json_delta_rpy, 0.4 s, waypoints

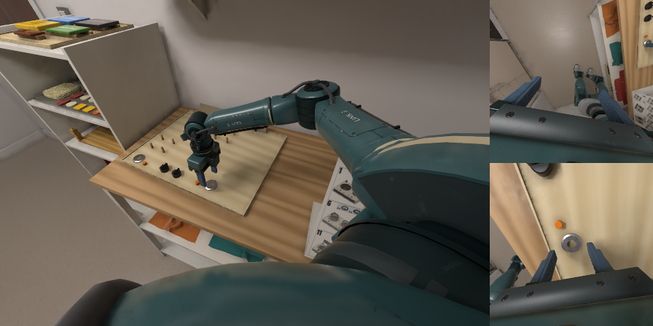R 521 -184 60, 0 0 -100, 50 -87 0, 58. L 328 295 493, 0 0 -100, 0 -100 0, 110. Base. Head -34 46. Camera 96 -46 565, 58 -39 -72, -56 -83 0

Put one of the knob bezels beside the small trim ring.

{"right": {"position": {"x": -0.5, "y": -0.7, "z": -37.9}, "rotation": {"roll": -0.3, "pitch": -0.2, "yaw": 0.0}}, "left": {"position": {"x": 0.0, "y": 0.3, "z": -0.2}}, "base": {"forward": -0.2, "left": -0.1, "turn_left": 0.0}}
